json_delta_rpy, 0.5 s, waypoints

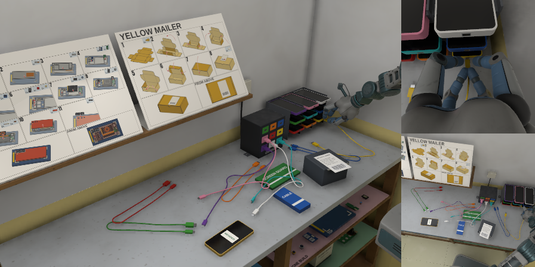R 786 -262 60, 67 10 -73, -41 -77 -48, 16, tips 0 -26 157, 26 0 157, 0 9 156, -9 0 156. Base. Camera -368 1014 854, 78 -41 -47, -47 -88 -1

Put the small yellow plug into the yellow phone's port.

{"arm": {"position": {"x": 5.6, "y": 1.7, "z": -0.3}, "rotation": {"roll": -0.1, "pitch": -1.0, "yaw": 0.0}, "grip": 0.00, "index": {"index_x": -0.4, "index_y": 0.0, "index_z": -0.3}, "middle": {"middle_x": 0.0, "middle_y": -17.7, "middle_z": -11.2}, "ring": {"ring_x": 18.3, "ring_y": 0.0, "ring_z": -11.3}}}
